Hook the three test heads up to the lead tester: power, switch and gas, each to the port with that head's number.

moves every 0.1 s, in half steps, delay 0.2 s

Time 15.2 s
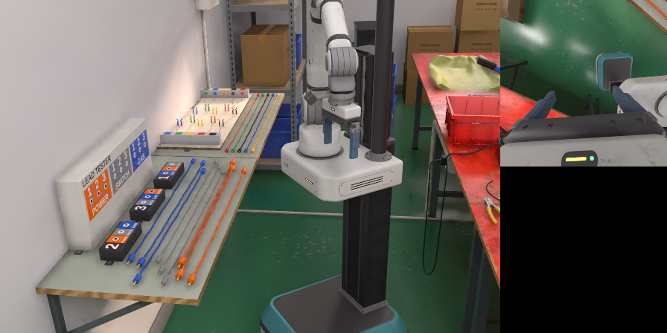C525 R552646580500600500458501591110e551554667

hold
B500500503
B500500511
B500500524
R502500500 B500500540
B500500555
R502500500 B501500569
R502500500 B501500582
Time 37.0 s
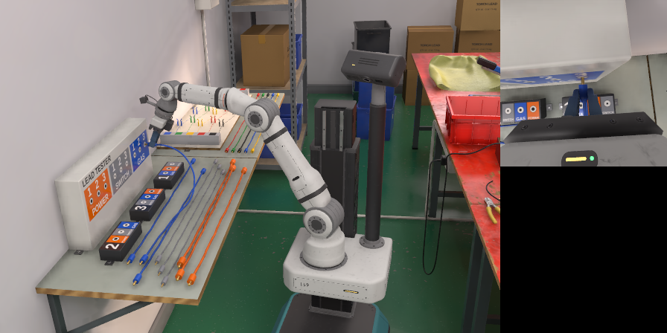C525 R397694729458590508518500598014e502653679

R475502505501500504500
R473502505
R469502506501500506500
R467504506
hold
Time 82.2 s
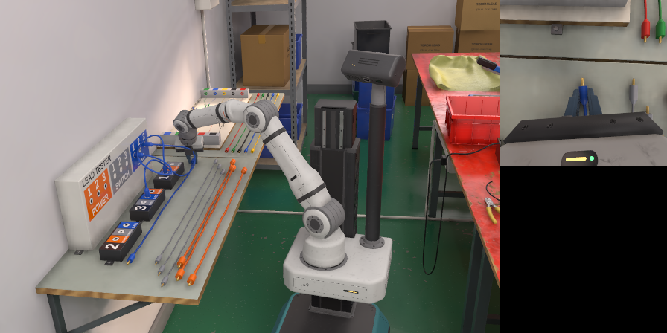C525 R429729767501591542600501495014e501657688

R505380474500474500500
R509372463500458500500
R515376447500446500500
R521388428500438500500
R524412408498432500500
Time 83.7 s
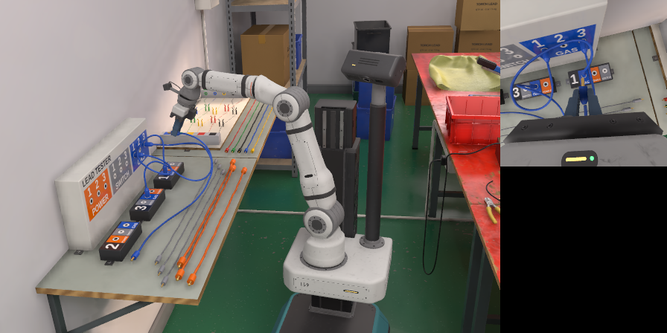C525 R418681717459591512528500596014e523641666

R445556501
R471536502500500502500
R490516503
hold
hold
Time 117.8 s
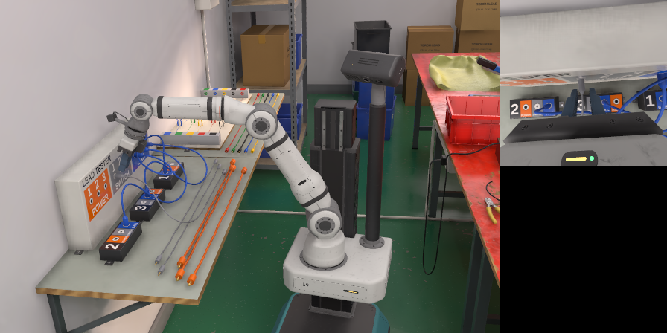C525 R387685660459591507516499599022e501649653

R594504585522458471500
R593510589524452467500
R592510584527450465500
R588510582529448465500
R583510577529448465500
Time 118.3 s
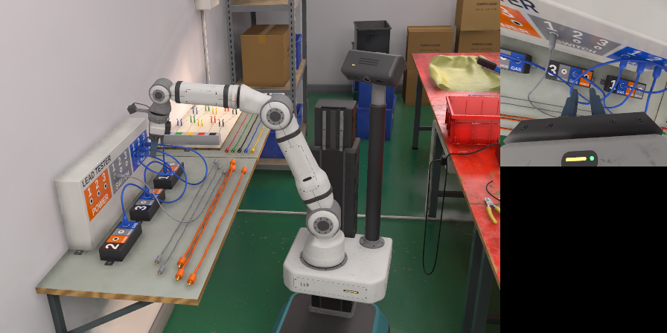C525 R410682679475596512482483597022e513643657

R581510575529448463500
R579510575529448463500
R579510575531448464500
R581514577529448465500
R581518577529448465500
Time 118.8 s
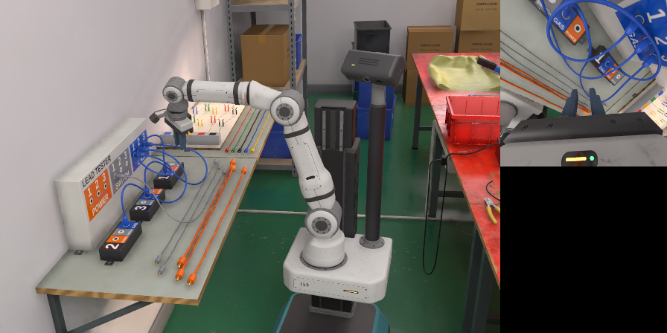C525 R431685698495595530435474572022e522641658

R583526579529448465500
R585534577529448465500
R581554575526450467500
R572574568526456471500
R550592549521464477500
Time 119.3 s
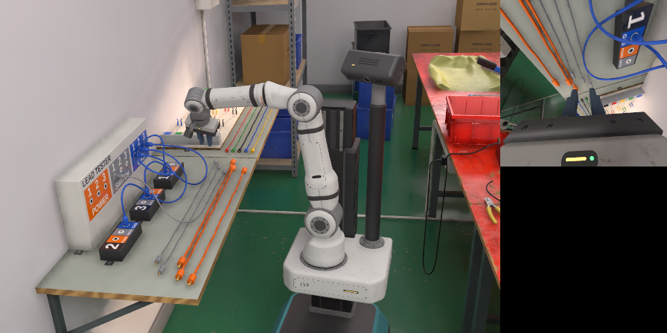C525 R452691718503585553405486529022e536637656

R529598528514474484500
R513586510507486491500
R504562502
R500532500
R500512500
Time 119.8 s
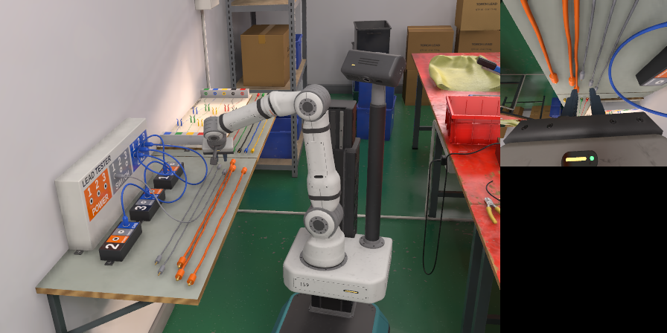C525 R462712727502577564400499505022e541637655

R500502500
hold
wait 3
R498502514503506523500
R498506530506510547500
R501506536508514566500
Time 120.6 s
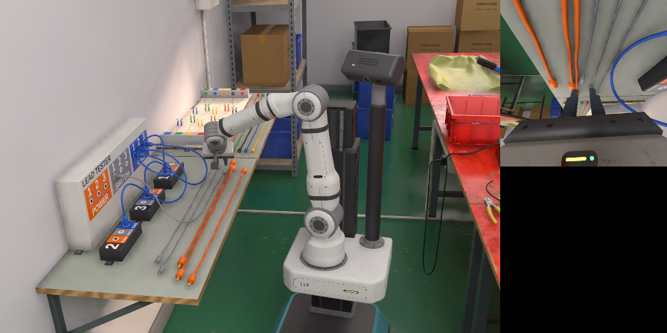C525 R462716727502577564400499505022e540637656

R502506533509514568500
R503510527508512562500
R503516523506510551500
R502524518505508541500
R500532512503504525500
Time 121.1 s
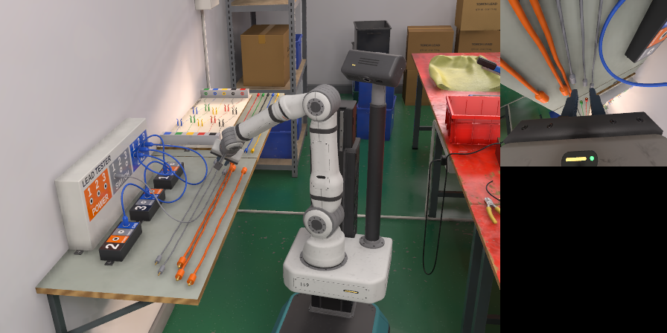C525 R462718735473566570414451513022e549636652

R499534506
R498520502
R500506500
R504502499499502494500
R508504499498502486500
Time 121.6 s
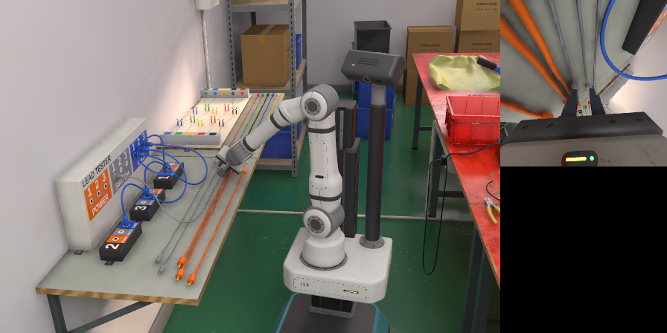C525 R462724738464558573425435514022e547636654

R506506501495500475500
R506510501494500467500
R500512500493500463500
R500512500491500461500
R498514500491500461500
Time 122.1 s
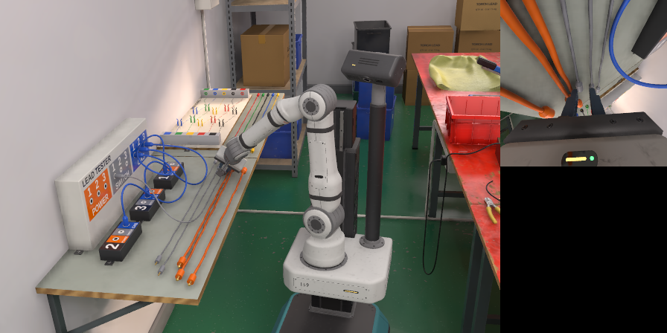C525 R463725738473565571416448516021e545637655

R498514500491502461500
R498514500491502461500
R498514500491502461500
R500514500492500465500
R500514500493500473500
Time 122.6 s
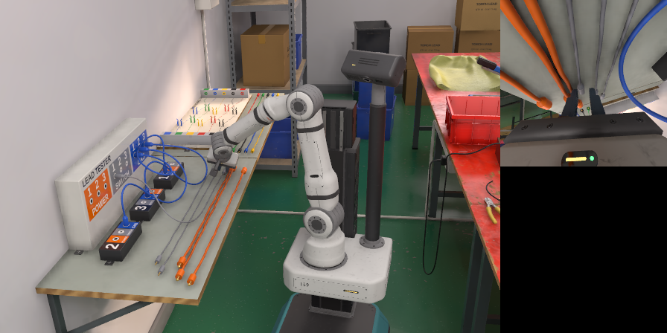C525 R462727738497575567404479519021e535638660

R502516500496502485500
hold
R504510501
hold
hold
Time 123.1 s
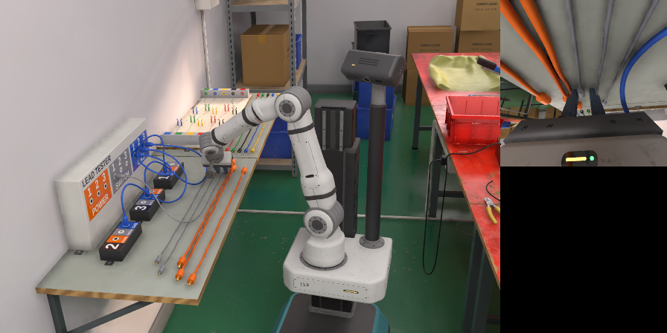C525 R461729738512576564402499519021e527640663

hold
hold
R504508501498500500479
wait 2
R504508501
R506506501500502500500
hold
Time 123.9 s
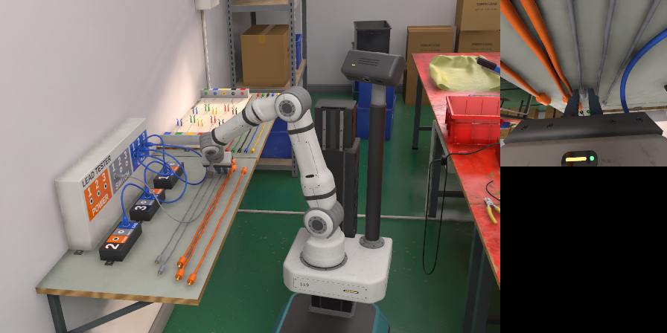C525 R461729738511577563402499519013e527640663

hold
R500500500500500498500
R498490500
R498470500
R496444499499502504500
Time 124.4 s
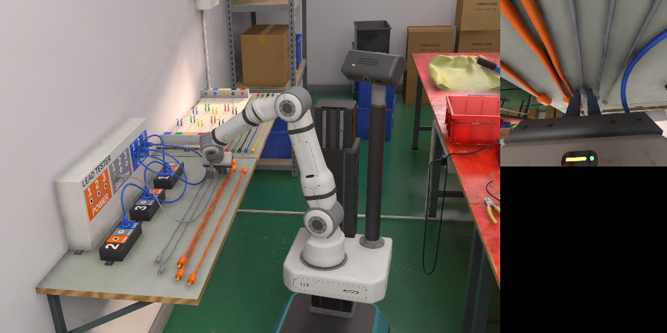C525 R461729738512576563402500519012e527640663

R488416498492510513500
R476400499485520522500
R462400501478530533500
R451414502472538543500
R445428505468540546500
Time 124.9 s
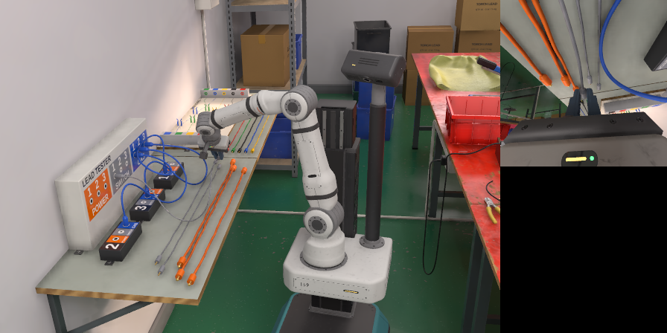C525 R458711737509582557405491529012e531639661

R443438505468540546500
R443446507468538546500
R443452507470538547500
R444458509470540547500
R443462507468540546500
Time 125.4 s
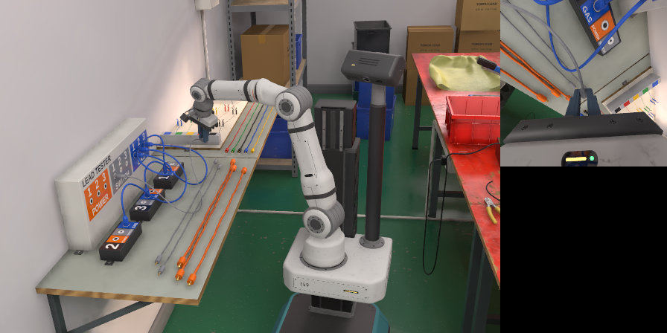C525 R444694738488594532429470564012e528640666

R444466509468538546500
R444468509470538547500
R442472509470540547500
R438480508470540549500
R436498510468538548500
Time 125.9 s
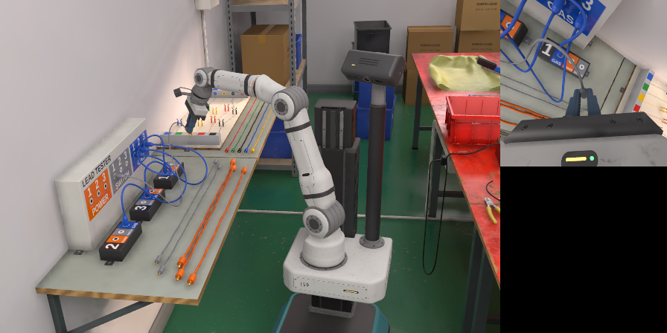C525 R430684741458590515470471591012e525642672

R438518508468538546500
R444550509470538547500
R457578507473536541500
R475598505483522526500
R488600502495510511500
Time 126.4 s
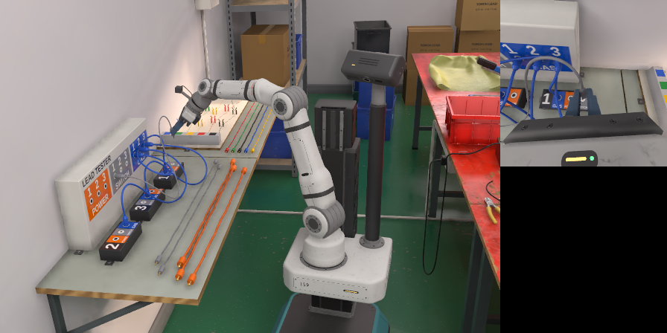C525 R414689743429570512511494599012e525642674

R494582499500502502500
R496554498
R498526500
hold
hold
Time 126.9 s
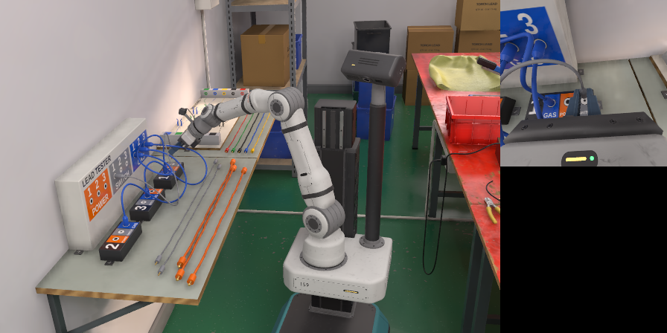C525 R411708744425564514519500598012e522644676

hold
hold
hold
hold
R500508498
R500518498
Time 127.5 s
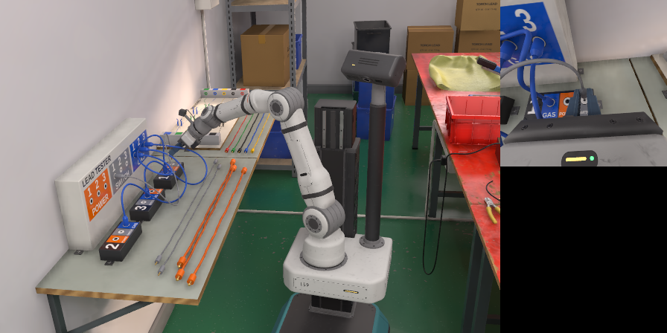C525 R411709744425565514518500598012e522644677

R500522498500500502500
R500518500
R500516500
R498514500
R498512498
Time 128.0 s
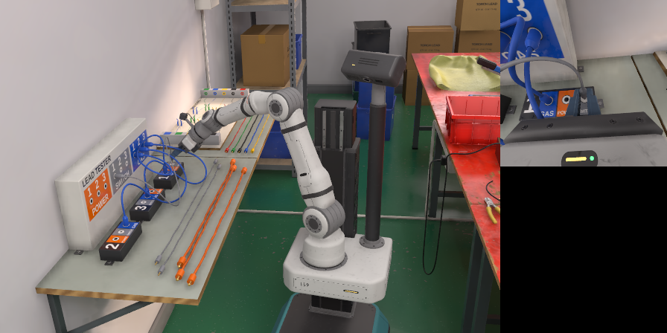C525 R411713744424564514518501598012e521644677

R500510498500500498500
hold
hold
hold
R498518500498500498500
R498528500499500496500
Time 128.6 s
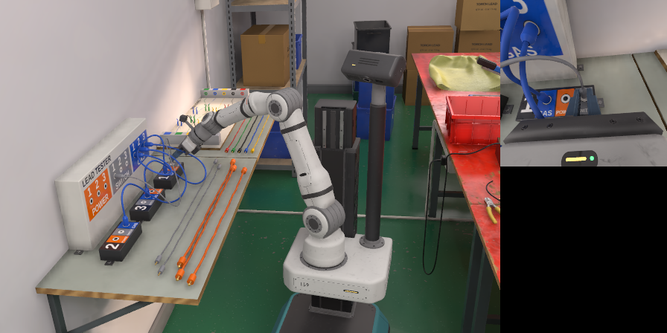C525 R411715743424564514518500598012e521644678

R498536500499500494500
R498540500
R498546500497500492500
R498544500
hold
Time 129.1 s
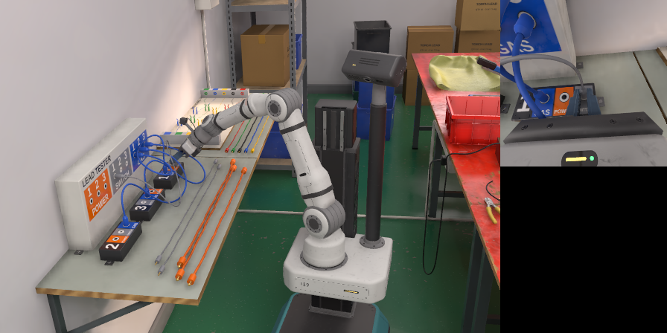C525 R411717744424564515519500598012e520645678

R498540498
R498518498497498494500
R498496498498498498500
R500492498
R500490498
